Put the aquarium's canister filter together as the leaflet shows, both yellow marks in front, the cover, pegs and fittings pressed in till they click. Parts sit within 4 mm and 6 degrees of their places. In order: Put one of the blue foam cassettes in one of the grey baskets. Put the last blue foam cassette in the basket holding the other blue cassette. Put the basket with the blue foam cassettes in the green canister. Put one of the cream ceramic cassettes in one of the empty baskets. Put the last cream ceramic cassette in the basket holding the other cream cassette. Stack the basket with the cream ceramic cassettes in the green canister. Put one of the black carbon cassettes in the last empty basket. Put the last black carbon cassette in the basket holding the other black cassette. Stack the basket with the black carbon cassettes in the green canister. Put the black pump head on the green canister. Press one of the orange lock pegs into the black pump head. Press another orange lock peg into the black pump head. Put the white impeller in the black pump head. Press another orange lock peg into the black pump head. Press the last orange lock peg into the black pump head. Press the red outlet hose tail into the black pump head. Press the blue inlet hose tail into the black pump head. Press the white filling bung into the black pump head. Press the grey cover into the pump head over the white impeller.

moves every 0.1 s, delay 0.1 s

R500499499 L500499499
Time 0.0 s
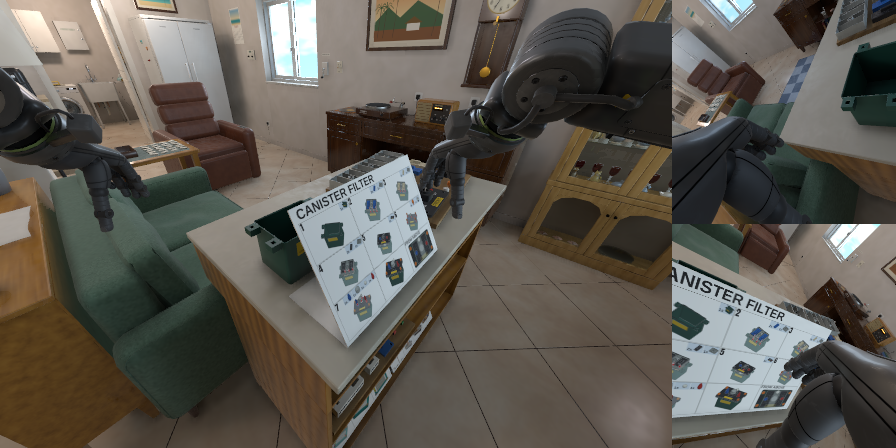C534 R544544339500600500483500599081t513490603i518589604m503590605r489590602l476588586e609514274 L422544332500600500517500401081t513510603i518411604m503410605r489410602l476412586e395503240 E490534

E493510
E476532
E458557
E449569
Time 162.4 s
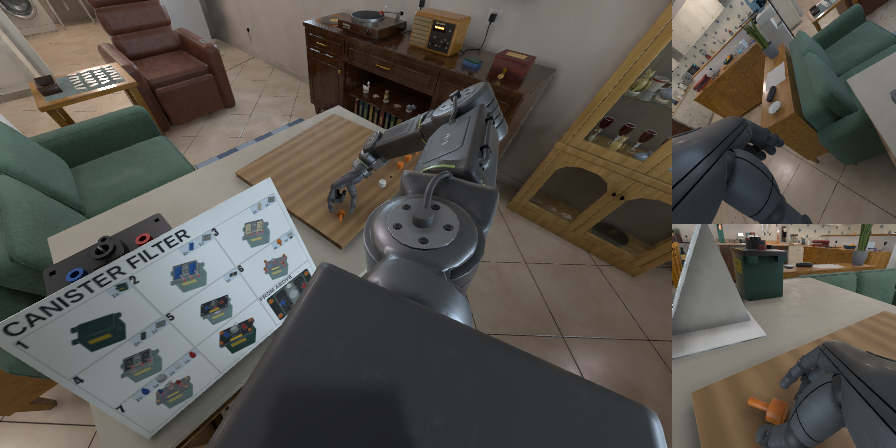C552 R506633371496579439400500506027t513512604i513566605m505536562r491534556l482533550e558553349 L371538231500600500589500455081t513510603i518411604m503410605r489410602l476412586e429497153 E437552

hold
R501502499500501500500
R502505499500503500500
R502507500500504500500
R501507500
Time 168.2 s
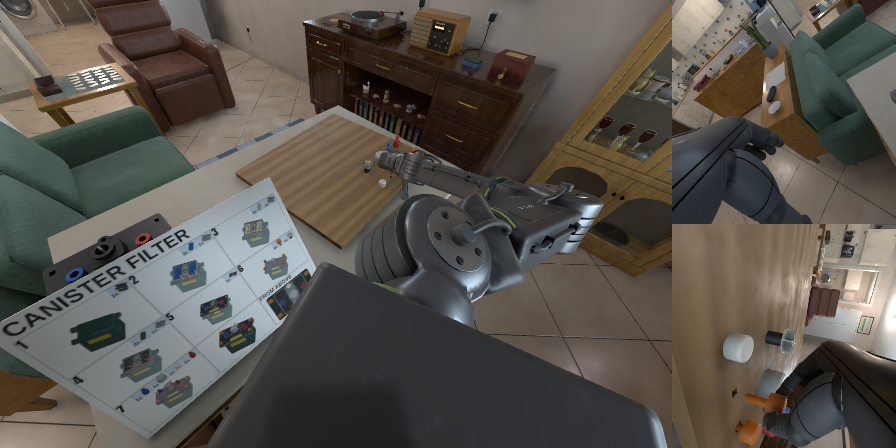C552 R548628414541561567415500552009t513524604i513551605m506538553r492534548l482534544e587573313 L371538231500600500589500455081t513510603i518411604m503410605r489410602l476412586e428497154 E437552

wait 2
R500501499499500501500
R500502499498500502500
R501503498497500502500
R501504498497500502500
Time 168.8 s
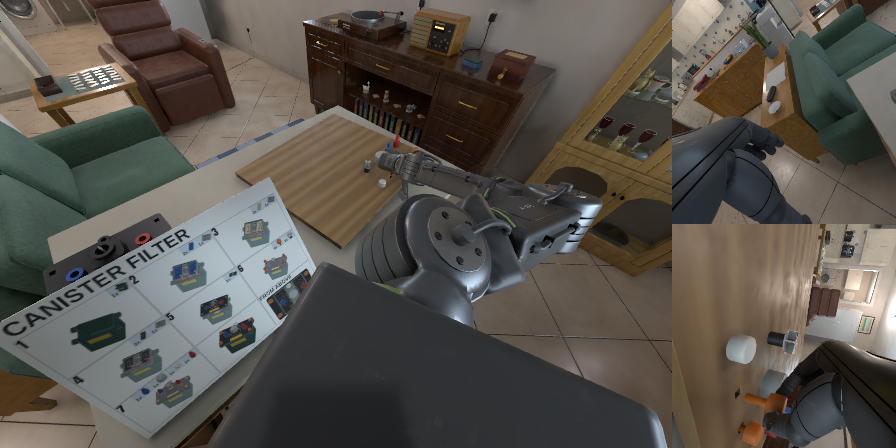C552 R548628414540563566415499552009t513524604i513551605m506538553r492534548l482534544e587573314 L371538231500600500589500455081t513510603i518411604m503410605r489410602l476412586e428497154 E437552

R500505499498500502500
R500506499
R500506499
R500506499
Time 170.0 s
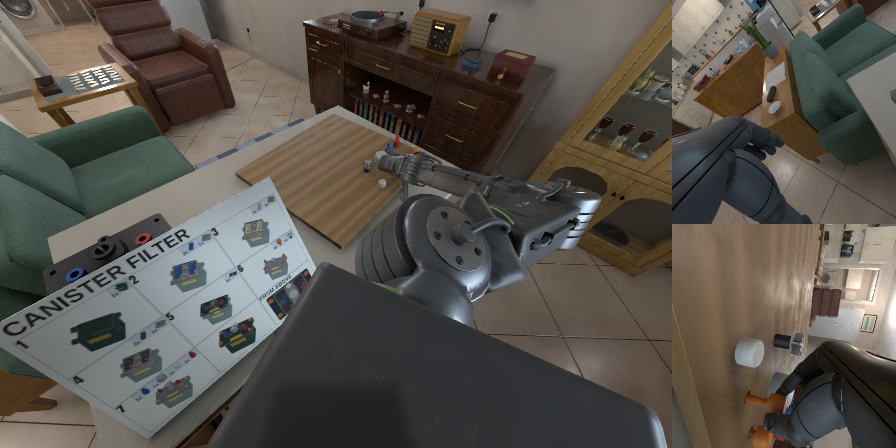C552 R548630414539565565415499552009t512524604i513551605m506538553r492534548l482534544e587572315 L371538231500600500589500455081t513510603i518411604m503410605r489410602l476412586e428497154 E437552

R500498499
hold
R499498500
R499500500
R500502500
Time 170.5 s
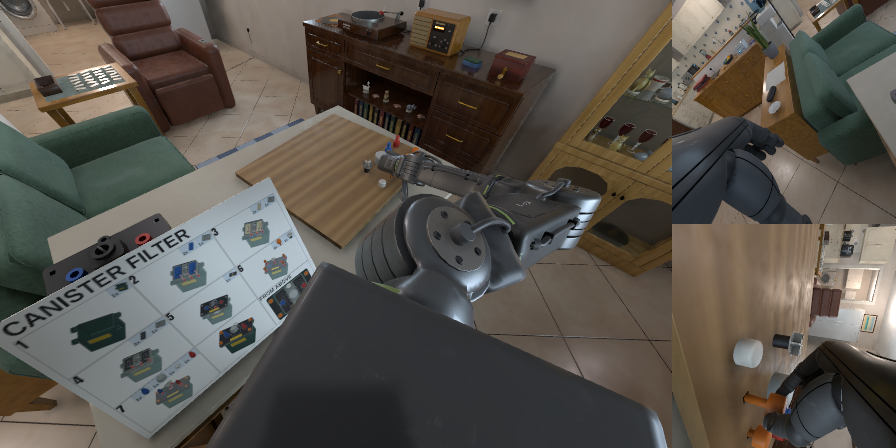C552 R548630414539565565415499552009t512524604i513551605m506538553r492534548l482534544e586572315 L371538231500600500589500455081t513510603i518411604m503410605r489410602l476412586e428497154 E437552

R500503499t505527490i505476489r500501499l500501499
R501504499
R501505499
R501499499
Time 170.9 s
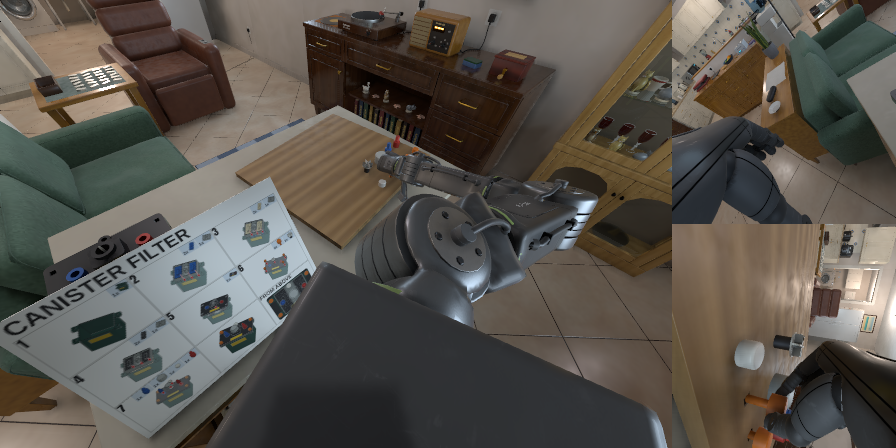C552 R548631414539565565415499552008t511524604i513551605m506538553r492535547l482535543e586573315 L371538231500600500589500455081t513510603i518411604m503410605r489410602l476412586e428497154 E437552

hold
hold
hold
hold
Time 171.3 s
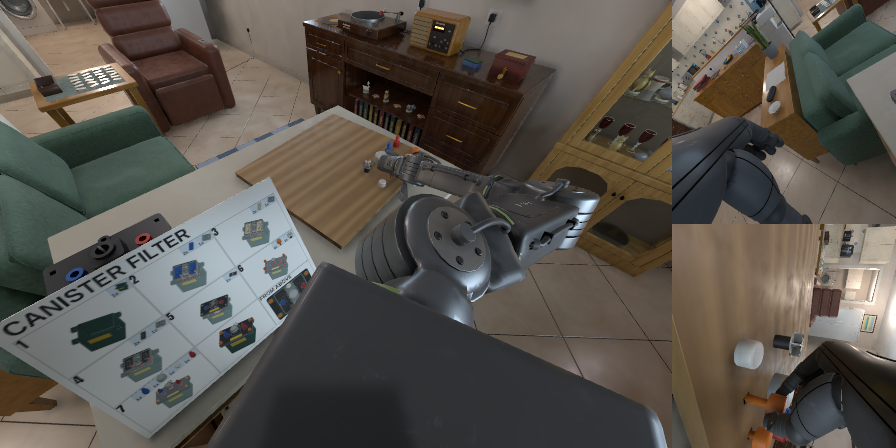C552 R548630414539565565415499552008t512524604i513551605m506538553r492535547l482535543e586573315 L371538231500600500589500455081t513510603i518411604m503410605r489410602l476412586e428497154 E437552

hold
hold
R501499500
hold
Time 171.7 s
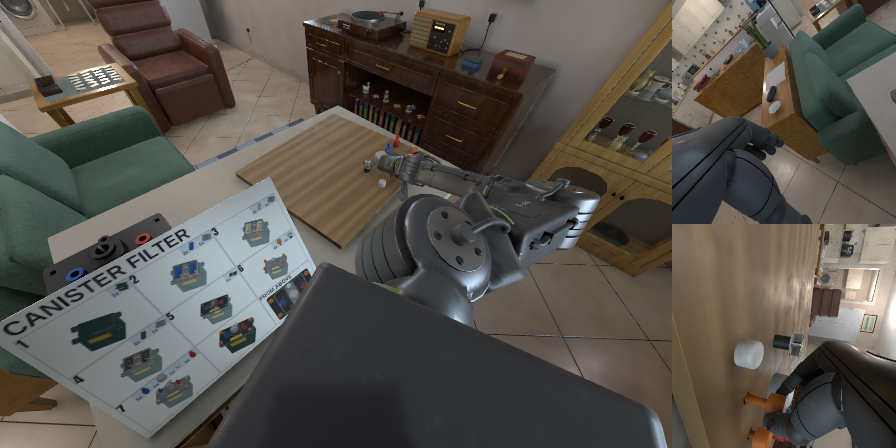C552 R548630414539565565415499552008t513524604i513551605m506538553r492535547l482535543e586573315 L371538231500600500589500455081t513510603i518411604m503410605r489410602l476412586e428497154 E437552

hold
R500499500
R500501500
R500503500
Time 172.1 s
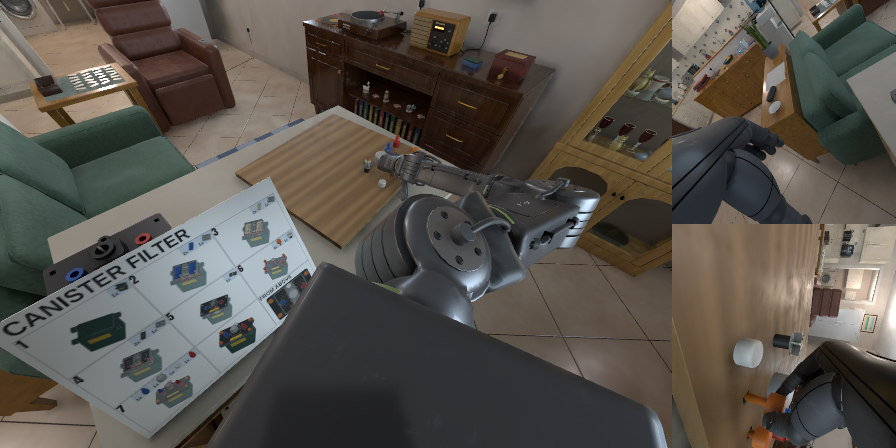C552 R548630414539565565415499552008t513524604i513551605m506538553r492535547l482535543e586572315 L371538231500600500589500455081t513510603i518411604m503410605r489410602l476412586e428497154 E437552

R500505500
R501506499
R500500500
R501499500
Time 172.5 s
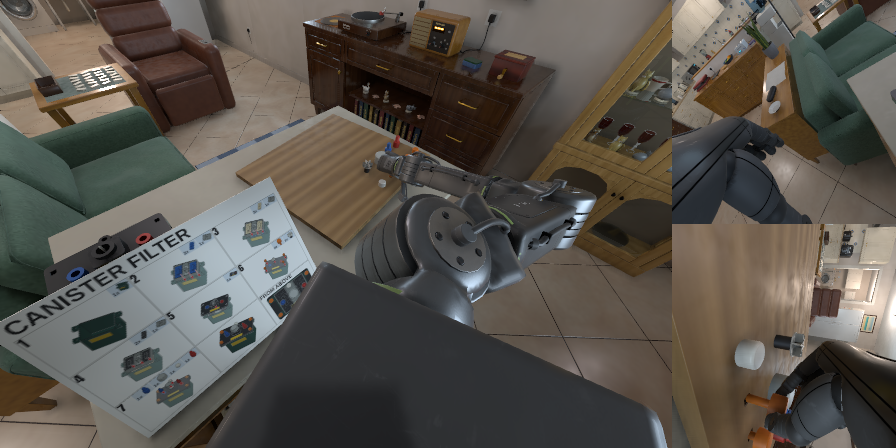C552 R548631415539565565415499552008t511524604i513552605m506538553r492535547l482535543e586573316 L371539231500600500589500455081t513510603i518411604m503410605r489410602l476412586e429497154 E437552

hold
hold
hold
hold
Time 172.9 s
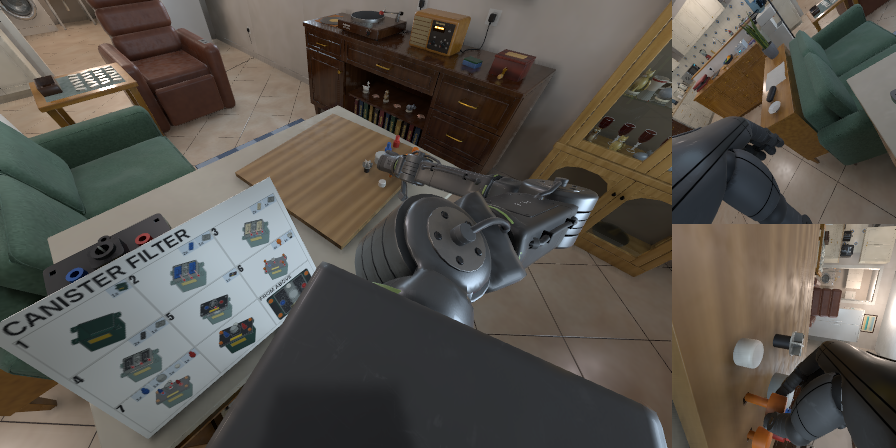C552 R548631414539565565415499552008t512524604i513551605m506538553r492535547l482535543e586572316 L371538231500600500589500455081t513510603i518411604m503410605r489410602l476412586e428497154 E437552

R501499499
R501498499
R501498498502500499500
R501498498505500499500
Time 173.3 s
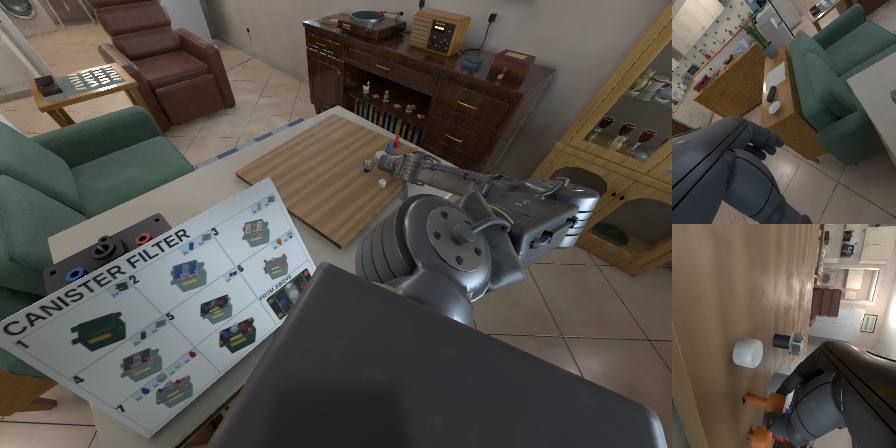C552 R548630414539565565415499552008t514524604i513552605m506538553r492535547l482535543e586572315 L371538231500600500589500455081t513510603i518411604m503410605r489410602l476412586e428497154 E437552

R500499497507500498500
R500499496507500498500
R500499496507500498500
R500500497506500499500
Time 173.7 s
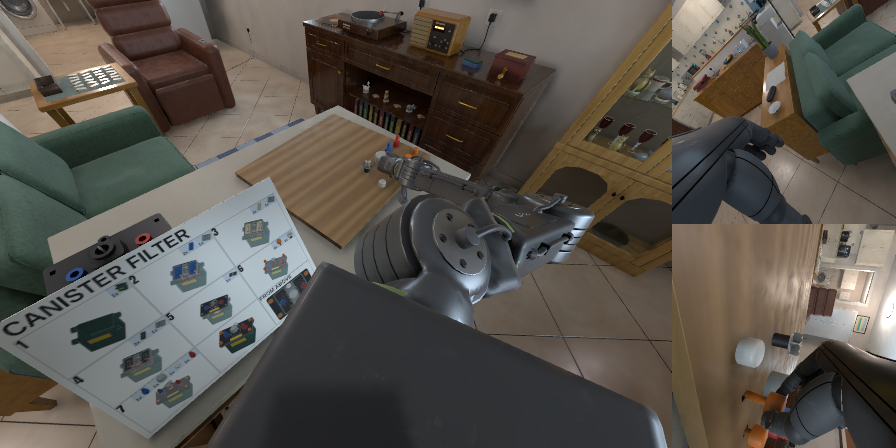C552 R548630414541559570415497552008t515524604i513552605m506538553r492535547l482535543e586579311 L371538231500600500589500455081t513510603i518411604m503410605r489410602l476412586e428497154 E437552

R500500498504500499500
hold
hold
hold
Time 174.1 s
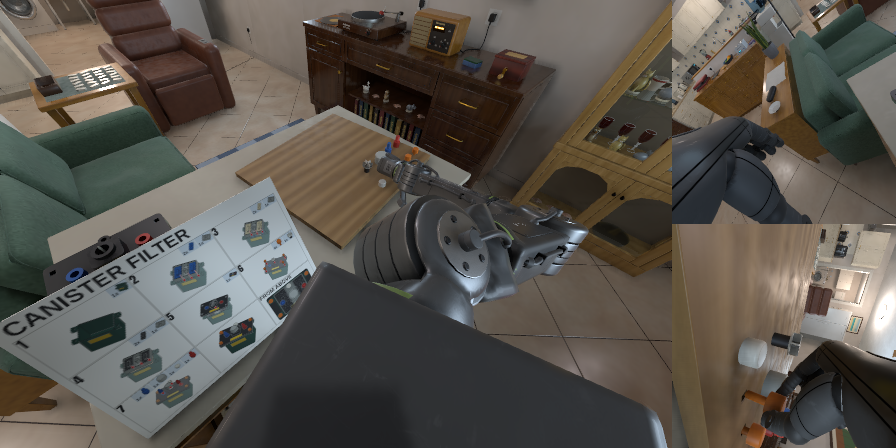C552 R548630413541556572415496552008t515524604i513552605m506538553r492535547l482535543e585582309 L371538231500600500589500455081t513510603i518411604m503410605r489410602l476412586e428497154 E437552

hold
R501499499t501526489r499501499
R502499499
hold
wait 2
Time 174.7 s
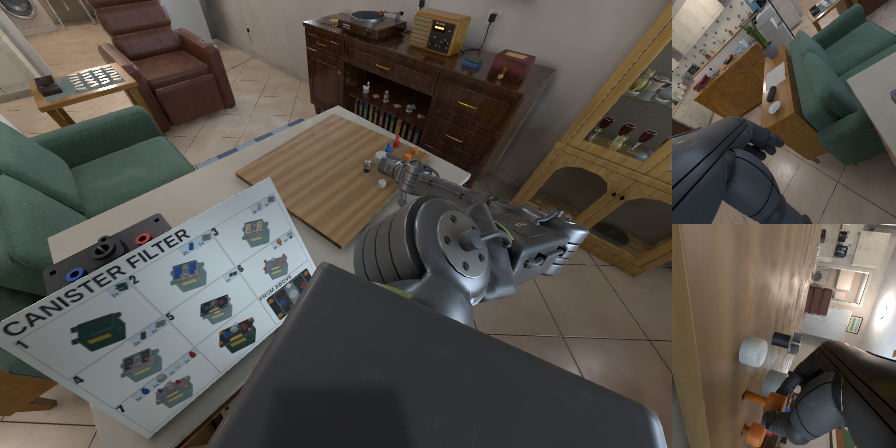C552 R548630413541556572415496552008t514524604i513552605m506538553r491536547l482535543e585582309 L371538231500600500589500455081t513510603i518411604m503410605r489410602l476412586e428497154 E437552

R500500499
R500501499
R500502499
R500503499
R500503499
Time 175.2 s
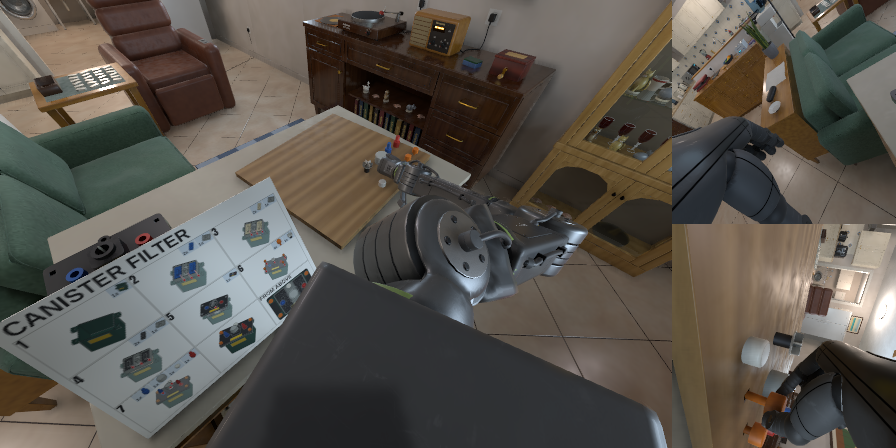C552 R548631413541556572415496552008t514524604i513552605m506538553r491536547l482535543e585582309 L371538231500600500589500455081t513510603i518411604m503410605r489410602l476412586e428497154 E437552

R500503499
R500504499
R500504499
R500504499
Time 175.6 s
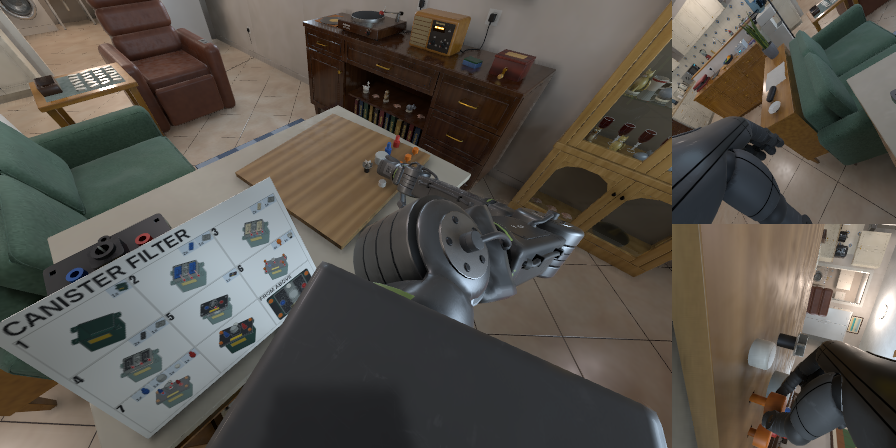C552 R548632413541556572415496552008t514524604i513552605m506538553r491536547l482535543e584584309 L371538231500600500589500455081t513510603i518411604m503410605r489410602l476412586e428497154 E437552

R500503499
R500503499
hold
hold
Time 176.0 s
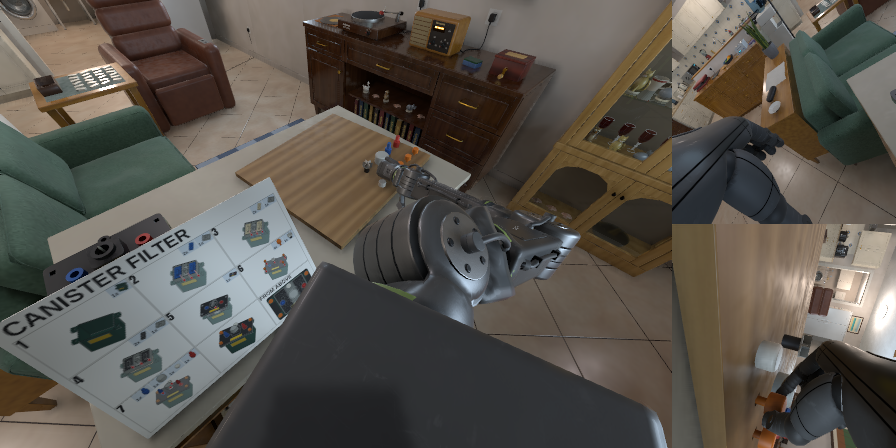C552 R548634413541556572415496552008t514524604i513552605m506538553r491536547l482535543e584585309 L371538231500600500589500455081t513510603i518411604m503410605r489410602l476412586e428497154 E437552

hold
hold
Rt500514496i502487496
R501498499t501500500i500499500
R501497499t500499500i500501500
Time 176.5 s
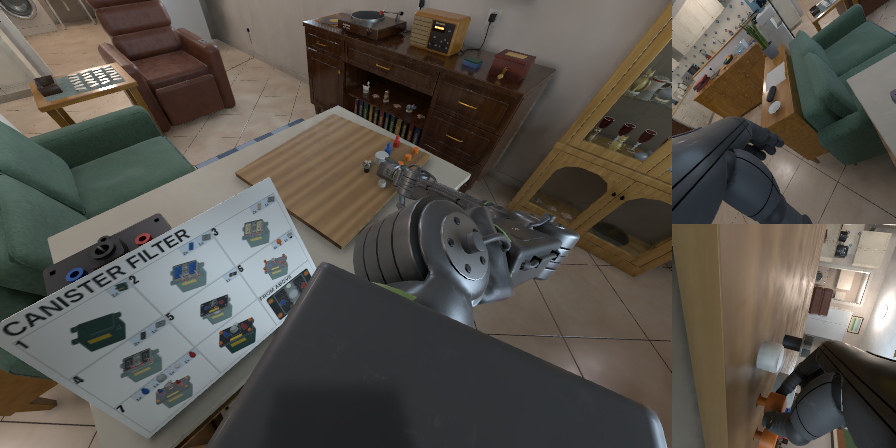C552 R548634413541556572415496552009t513523604i513553606m506538553r491536547l482535543e584585309 L371538231500600500589500455081t513510603i518411604m503410605r489410602l476412586e428497154 E437552

R500496499t500498500i500501500
R500493499t500499500i500502500
R500488499t500498500i500502500
R501479499t500493499i500508499m500499504r500499503l500499503
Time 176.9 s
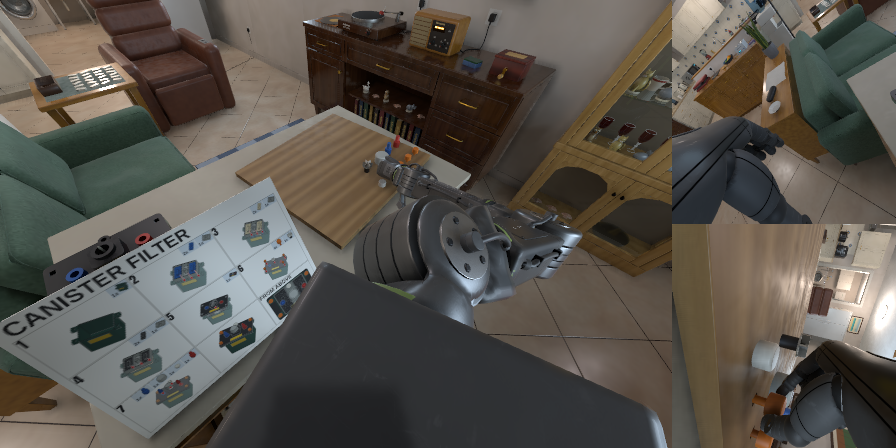C552 R548632413541556572415496552013t514521605i513555606m506538553r491536547l482535543e585583309 L371538231500600500589500455081t513510603i518411604m503410605r489410602l476412586e428497154 E437552

R501472499t499490500i500512500
R501472499t499492500i500510500m500500505r500498506l501499505
R500476499m500500505r500499503
R500485499t500499500m500500505l500500502
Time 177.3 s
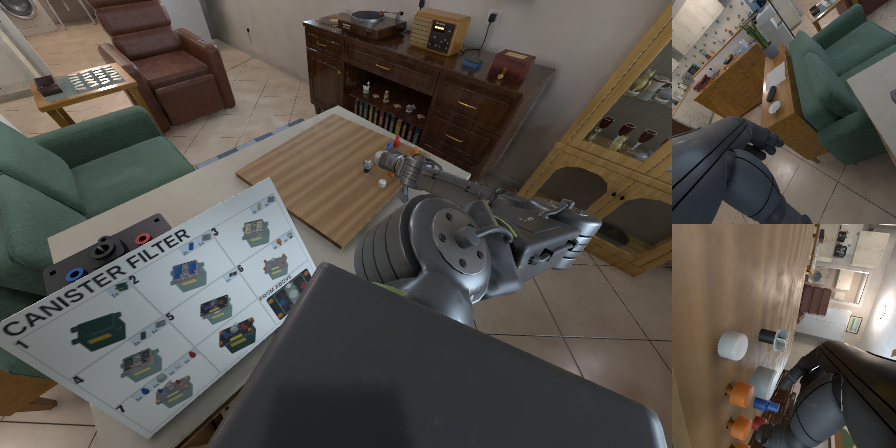C552 R548623413541556572415496552027t513512604i513566606m506537558r491534552l482533547e588576310 L371538231500600500589500455081t513510603i518411604m503410605r489410602l476412586e428497154 E437552

R500492499r500500502l500500501
Rl500500501
Rm500500501
Rr500500502l500500501
hold
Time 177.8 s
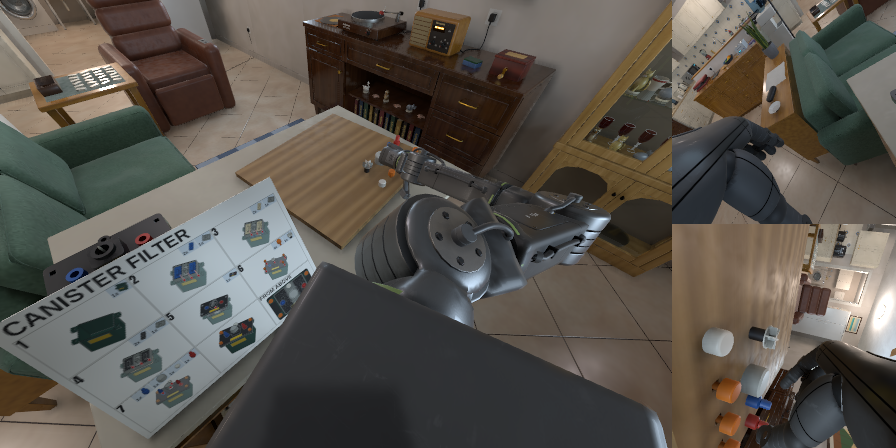C552 R548621413541556572415496552027t513512604i513567606m506537562r491534555l481533549e588575310 L371538231500600500589500455081t513510603i518411604m503410605r489410602l476412586e428497154 E437552

Rt500499500i500501500m500500501
Rt500495501i501507501m499501510
Rt500487501i504515500m498512529
Rt500481499i505519499m499531539
Rt500483498i505515498m500548531
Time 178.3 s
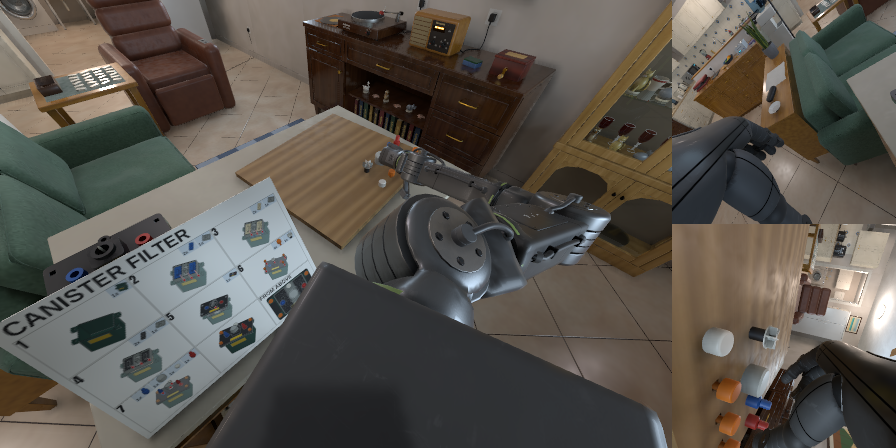C552 R548621413541556572415496552052t513500605i516581606m504547591r491534555l481533549e588575310 L371538231500600500589500455081t513510603i518411604m503410605r489410602l476412586e428497154 E437552

Ri504508498m501542514
Rm501525502
hold
hold
